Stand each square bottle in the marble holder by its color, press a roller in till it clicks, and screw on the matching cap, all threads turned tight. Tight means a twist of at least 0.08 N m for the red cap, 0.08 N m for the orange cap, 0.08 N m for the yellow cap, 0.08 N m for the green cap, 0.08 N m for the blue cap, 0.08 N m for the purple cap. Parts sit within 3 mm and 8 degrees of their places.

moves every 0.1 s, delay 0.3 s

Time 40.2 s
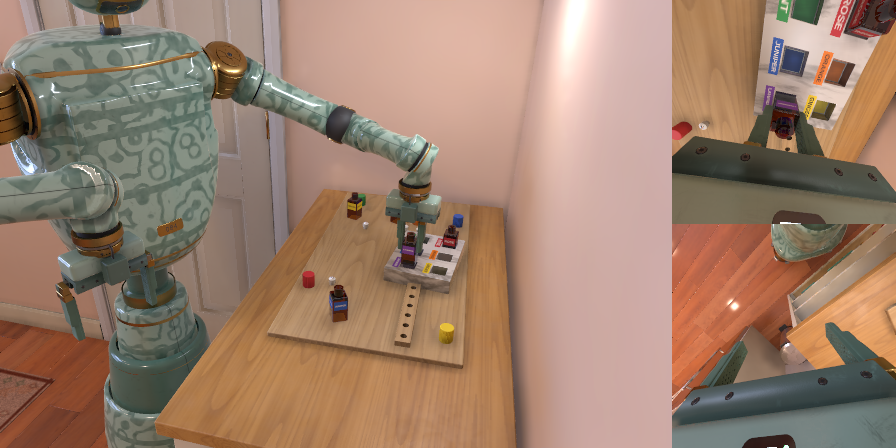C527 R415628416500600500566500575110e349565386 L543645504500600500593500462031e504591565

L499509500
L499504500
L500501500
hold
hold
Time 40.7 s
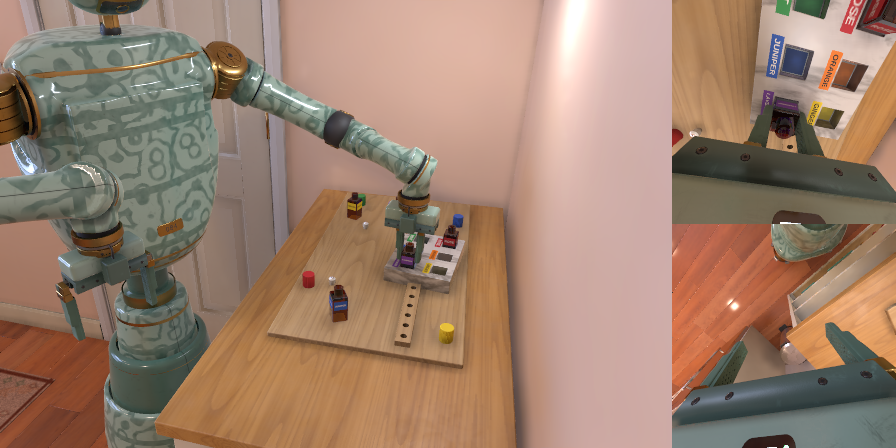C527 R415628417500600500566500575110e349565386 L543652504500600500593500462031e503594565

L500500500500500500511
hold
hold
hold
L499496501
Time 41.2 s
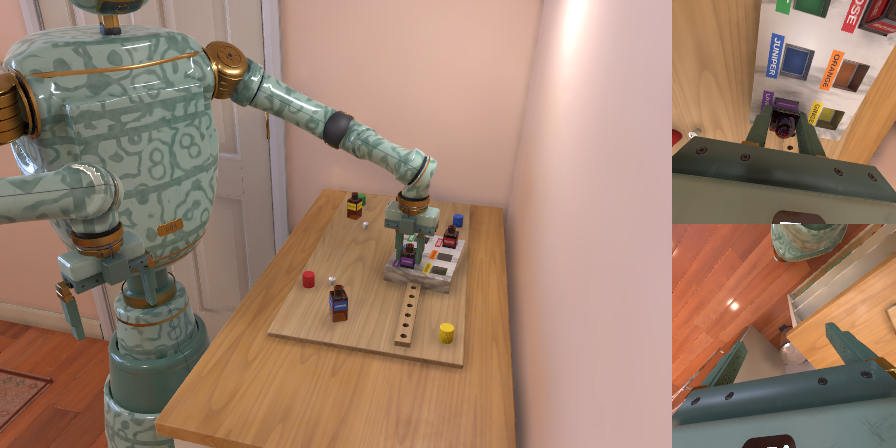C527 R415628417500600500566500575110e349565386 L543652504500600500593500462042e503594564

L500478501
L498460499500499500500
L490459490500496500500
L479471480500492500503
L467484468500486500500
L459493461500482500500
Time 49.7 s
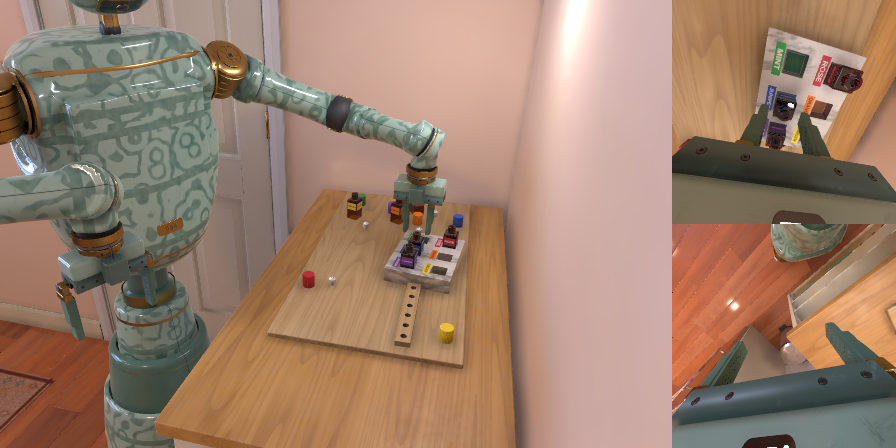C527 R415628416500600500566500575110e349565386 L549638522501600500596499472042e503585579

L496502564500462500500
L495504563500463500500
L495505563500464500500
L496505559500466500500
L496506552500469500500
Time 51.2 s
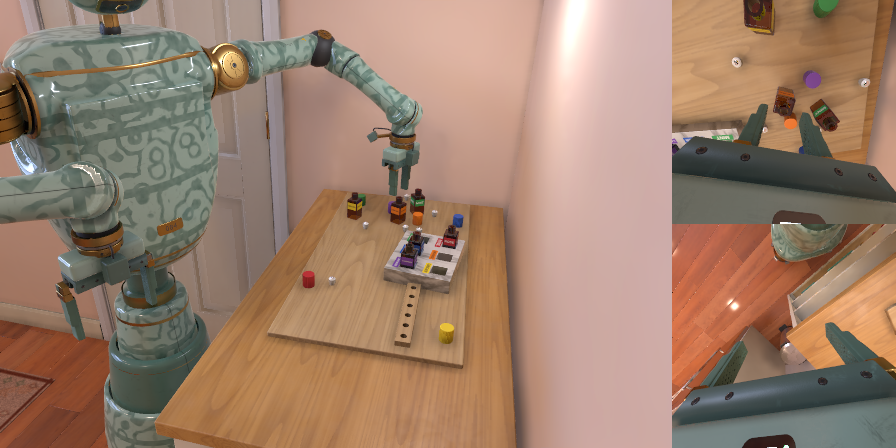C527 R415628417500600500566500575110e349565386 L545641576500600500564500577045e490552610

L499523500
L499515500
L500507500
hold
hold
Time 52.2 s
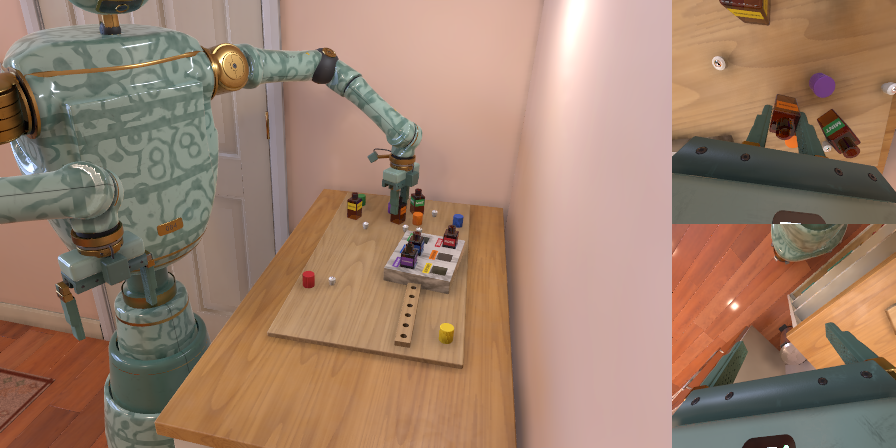C527 R415628417500600500566500575110e349565386 L545655575500600500565500576031e492563607

L499500500500500500494
hold
hold
L501479498500499500505
L502460493499498500500
L507453477499496500500
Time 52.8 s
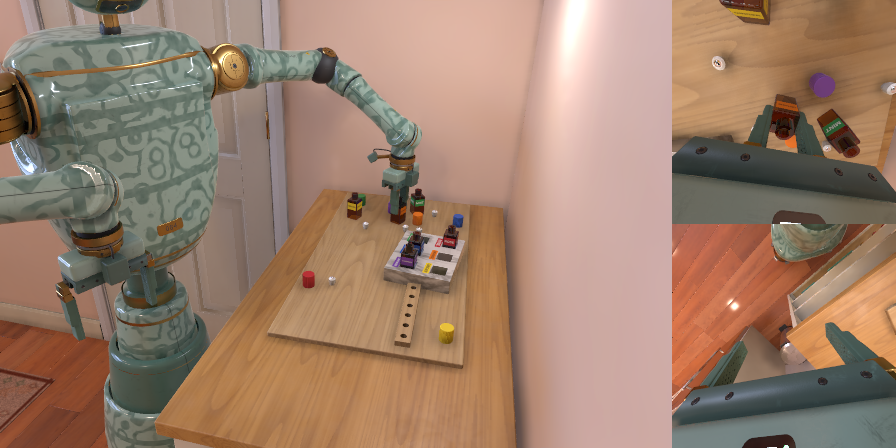C527 R415628417500600500566500575110e349565386 L545655575500600500565500576031e492563607

L512459460500494500500
L517469448501493500500
L519477442500493500500
L519480439500492500500
L519481438500492500500
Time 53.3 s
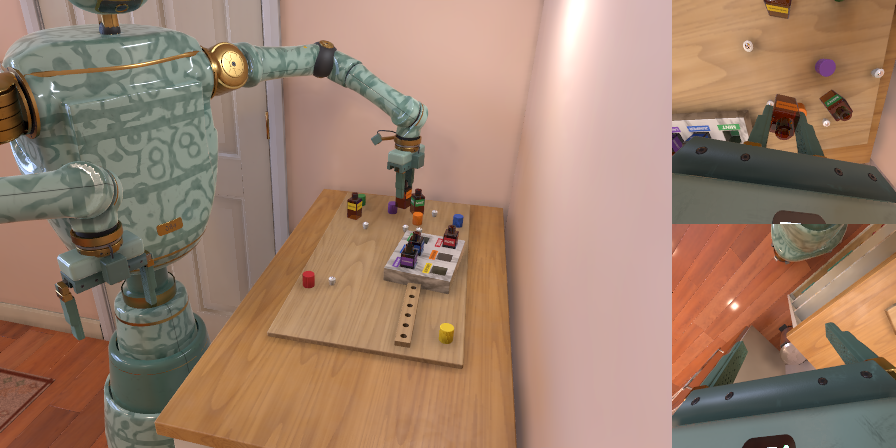C527 R415628417501600500566500575110e349565386 L548638566500600500561500579031e493561607

L519483438500492499500
L519489439500492499500
L518503442500493499500
L516519448500493499500
L510535465500495499500
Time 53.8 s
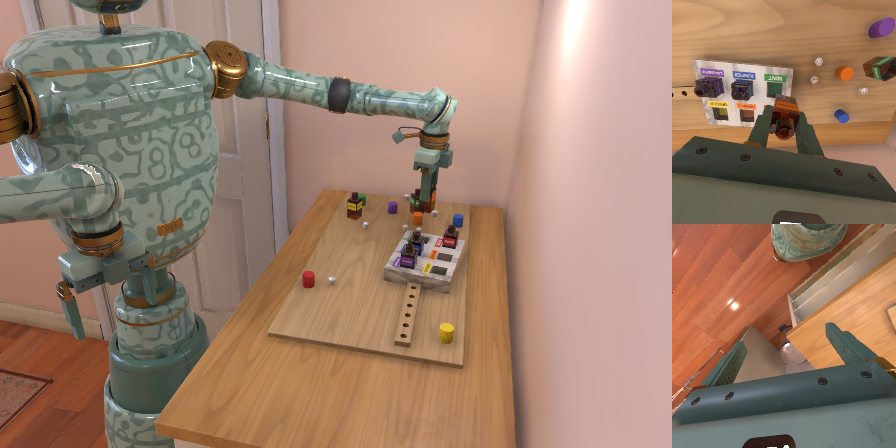C527 R415628417500600500566500575110e350565386 L558628535499600500549500587031e504579583

L505542482500496499500
L502534494
L501519499
L500508501
L499503502
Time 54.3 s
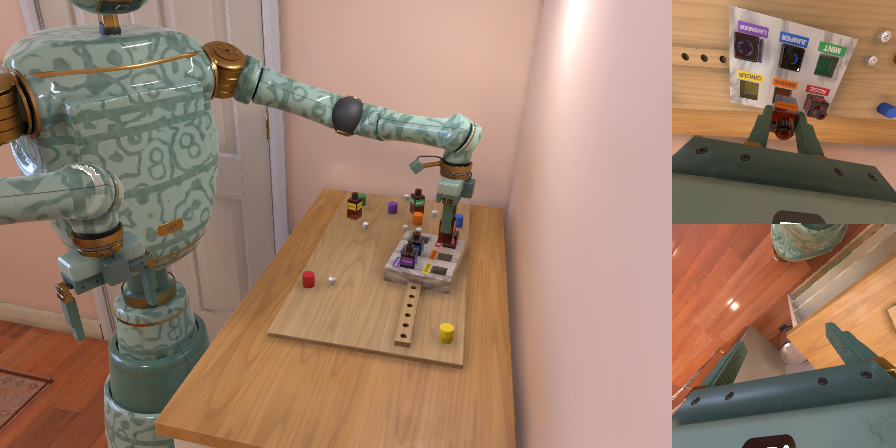C527 R415628416500600500566500575110e349565386 L566638513499600500539500592031e508584557

hold
hold
hold
hold
L499503500500499500500
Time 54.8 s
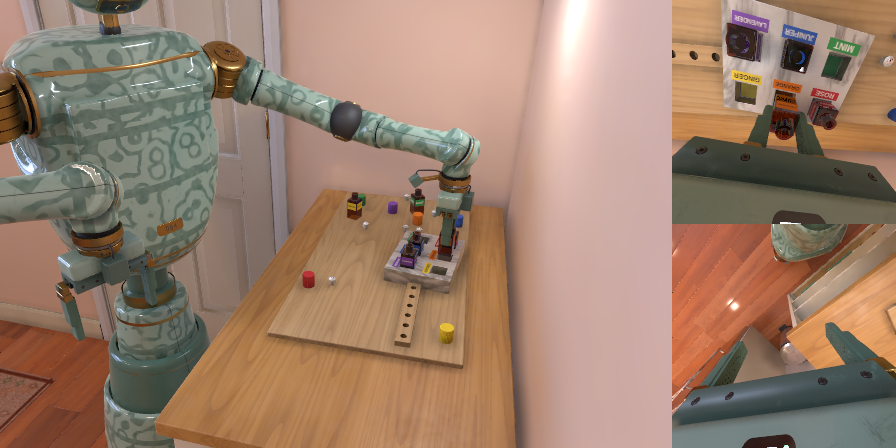C527 R415628416500600500566500575110e349565386 L566644512500600500538500592031e507586555

L499508500
L499512500500499500500
L500513500
L499513500
L499512500
L500509501
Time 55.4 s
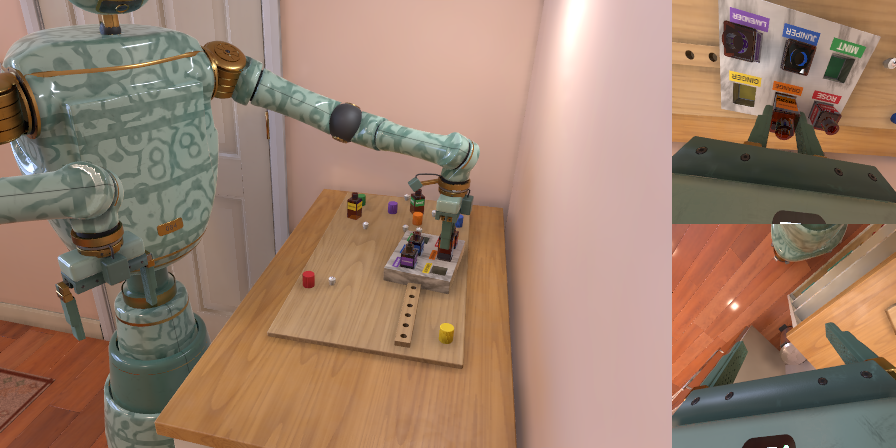C527 R415628417500600500566500575110e349565386 L566647512500600500537500593031e507587555

L500505500
hold
hold
L500500500500500500511
hold
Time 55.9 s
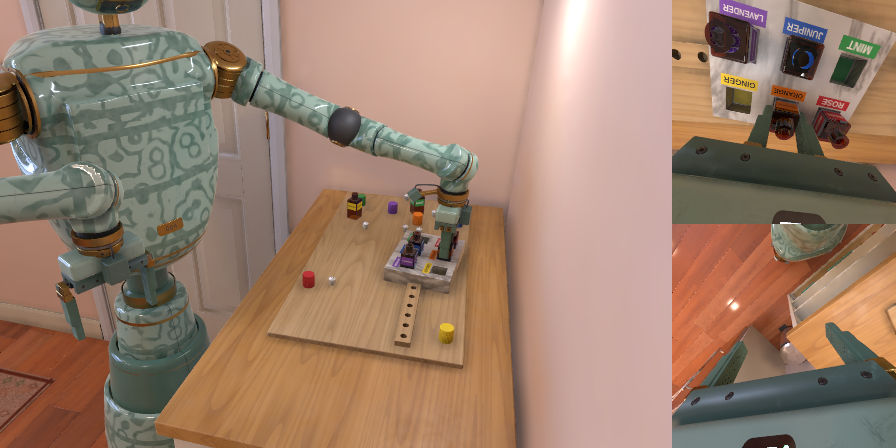C527 R415628417500600500566500575110e349565386 L566652512500600500537500593031e506589553

hold
hold
L499496500
L499478500
L500461503
L499460517500497500500
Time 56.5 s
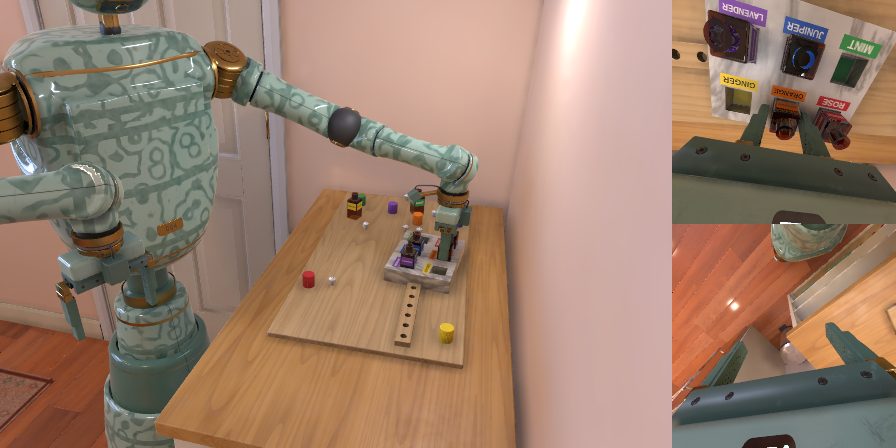C527 R415628417500600500566500575110e349565386 L566653512500600500537500593042e506589553

L497470534500493500503
L496482551500489500500
L496490563500486501500
L496496568500483501500
L495500569500481500500
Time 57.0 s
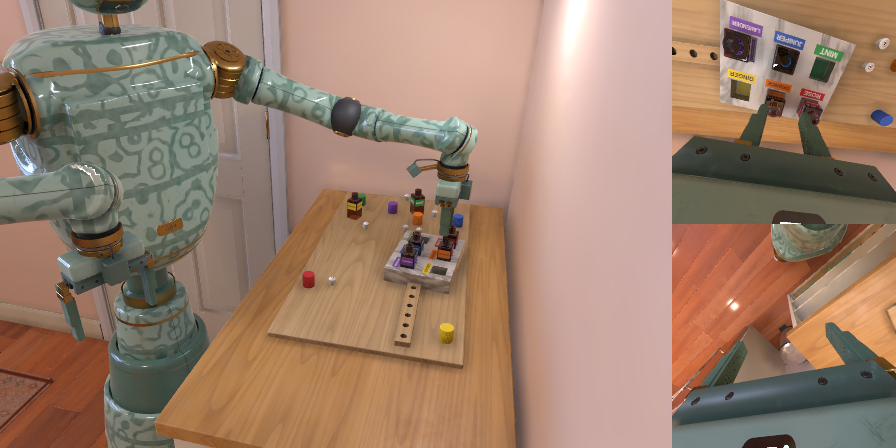C527 R415628416500600500566500575110e349565386 L565637521501600500531500595045e507584569

L495503568500481500500
L495504568500482501500
L495504568500483501500
L495505566500484500500
L496505560500487500500
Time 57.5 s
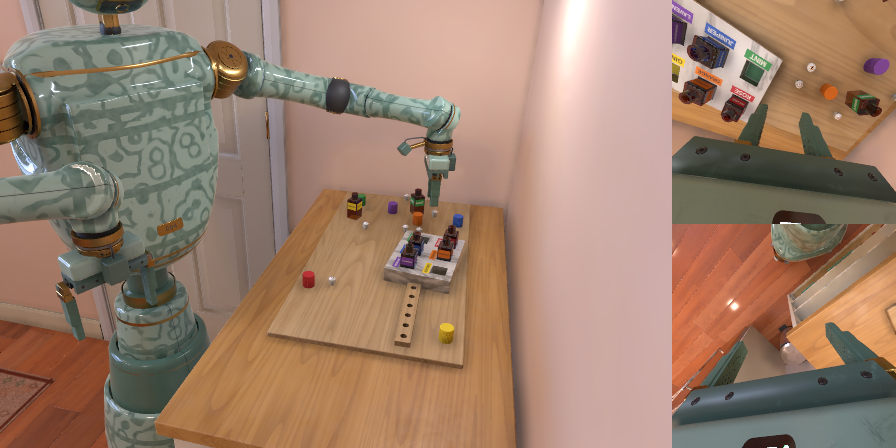C527 R415628417500600500566500575110e349565386 L563636553501600500503500600045e501578591

L497506552500490500500
L498507533500494500500
L499507516501497500500
L499505505501499500500
hold
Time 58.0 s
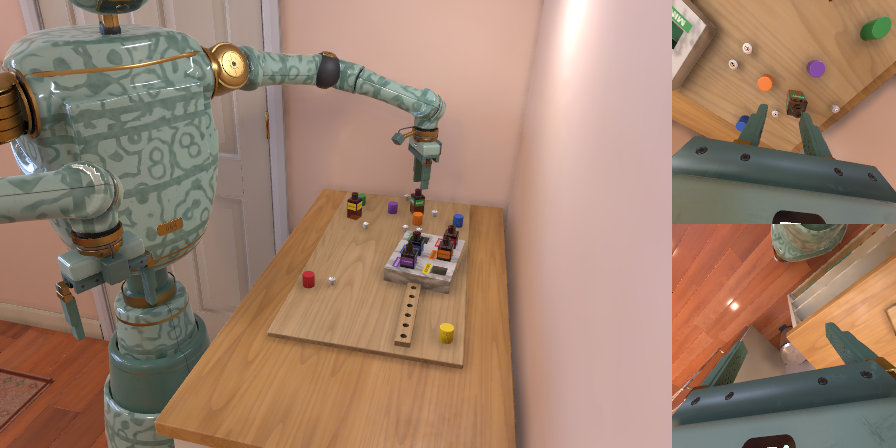C527 R415628417500600500566500575110e349565386 L560639585500600500477500597045e493565606

hold
hold
L501509499
L502519498
L502526499
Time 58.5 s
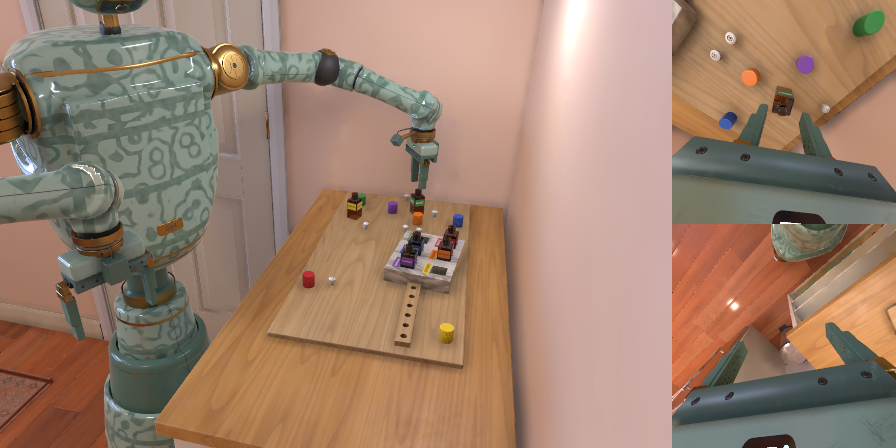C527 R415628417500600500566500575110e349565386 L560641589500600500474500597045e493564606

L501526500
L500521500
L499515500
hold
L499502500
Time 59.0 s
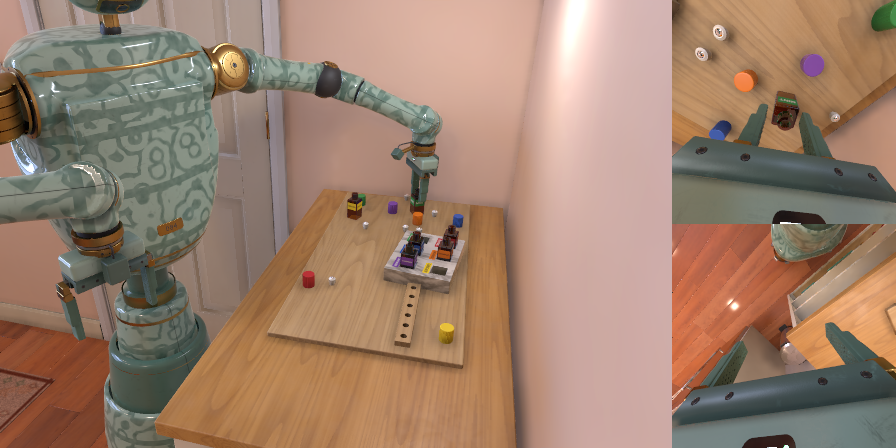C527 R415628417500600500566500575110e349565386 L561652589500600500474500597045e494571603

L500500500
L500500500500499500482
hold
hold
L499499500500500500493
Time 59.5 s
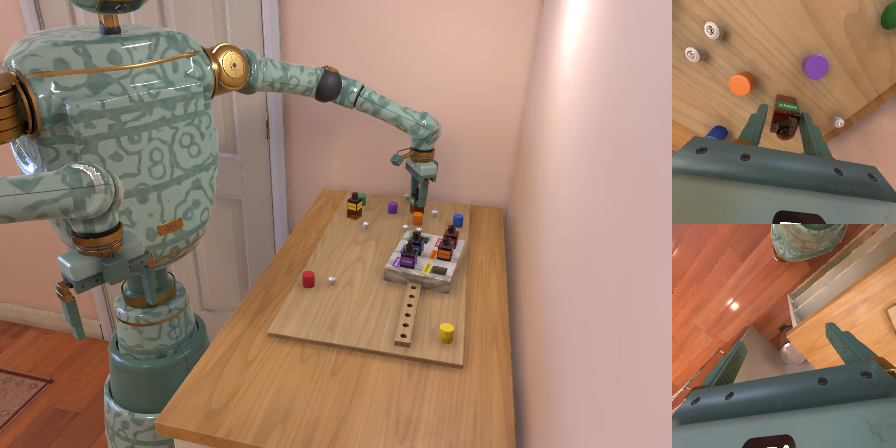C527 R415628417500600500566500575110e349565386 L561655589500600500474500597045e494574602

hold
hold
hold
L500479496500504500505
L499460487500508500500
L497459469500513500500
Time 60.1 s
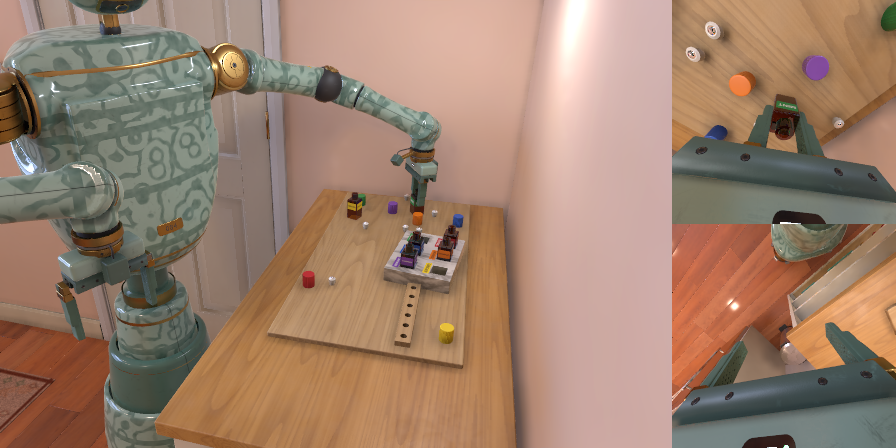C527 R415628417500600500566500575110e349565386 L560655589500600500473500596031e494574602

L494472450499518500500
L494485437499521500500
L494495434500522501500e512520478
L493500432500523501500e514524471
L493501432499522500500
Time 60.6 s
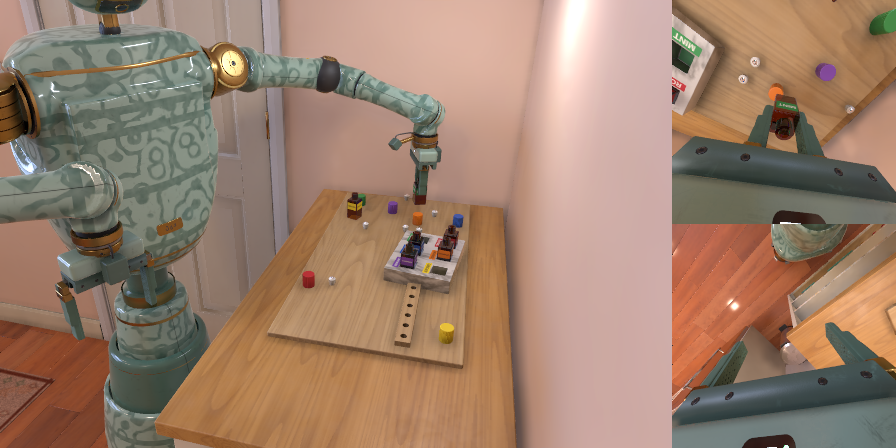C527 R415628417500600500566500575110e349565386 L559640570500600500499500600031e495570602

L493504439499518500500
L494506448500513500500
L496508468500508500500
L498509487
L499506498
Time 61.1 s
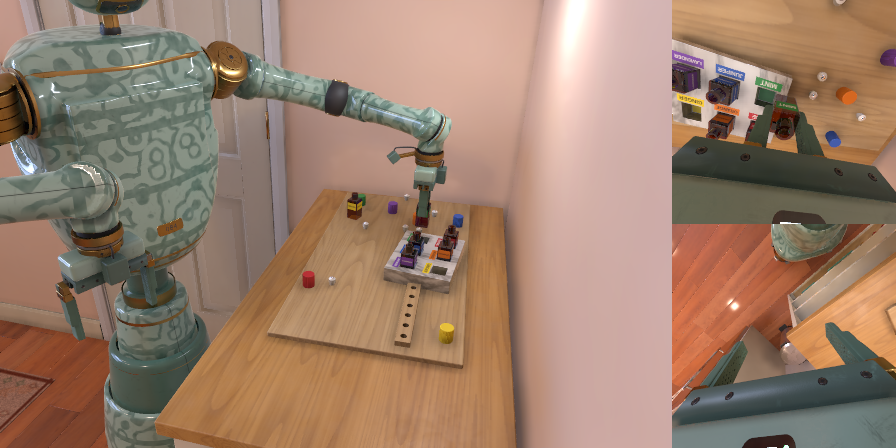C527 R415628416500600500566500575110e349565386 L556641539500600500532500595031e501580589

hold
hold
L500499500500501500500
hold
hold
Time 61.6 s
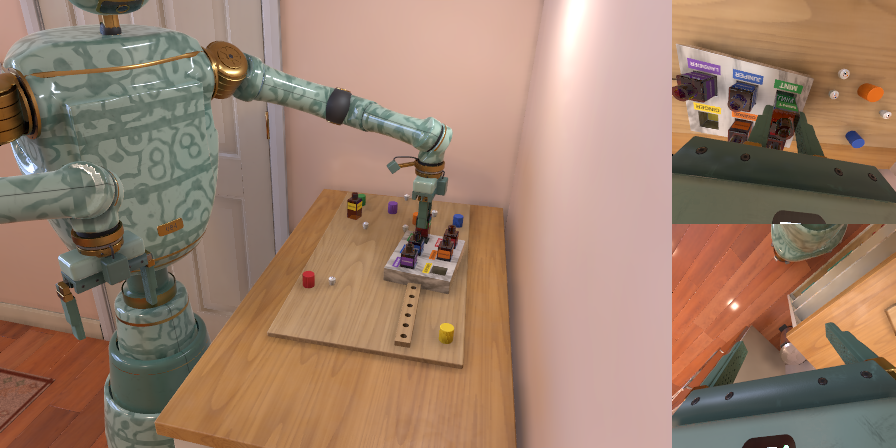C527 R415628417500600500566500575110e349565386 L555644533500600500536500593031e503584583

L499504502
L499508502
L500511501
L500512501
L499514501500499499500
